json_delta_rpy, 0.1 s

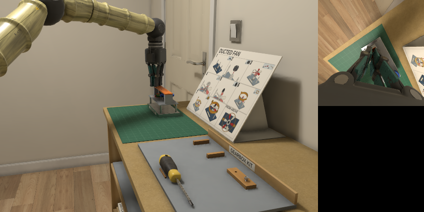R 969 -186 113, 0 0 -100, -2 -100 0, 7. Base. Camera -169 -917 360, 82 52 -25, 53 -85 -1

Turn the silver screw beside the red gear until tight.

{"arm": {"position": {"x": -0.4, "y": -0.3, "z": 0.0}, "grip": 0.16}}
